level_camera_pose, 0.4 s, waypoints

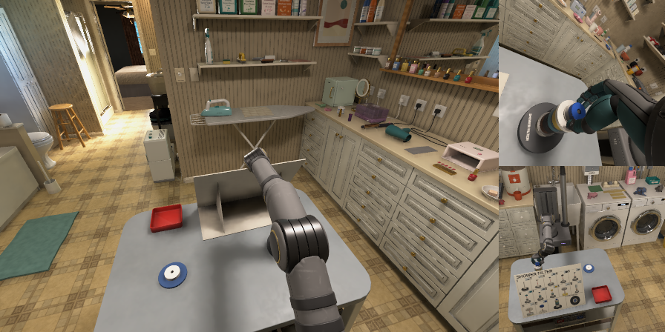R 127 514 552, 0 100 0, 94 0 -34, 34, tips 13 16 105, 18 62 105, 3 63 105. Base. Camera 1537, 0 51 86, 100 0 0
R532629388500600500594500466034t500500500i500500500m500500500 B500500500

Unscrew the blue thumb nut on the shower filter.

R532629388500600500593500464012t500503500i500492500m500494500
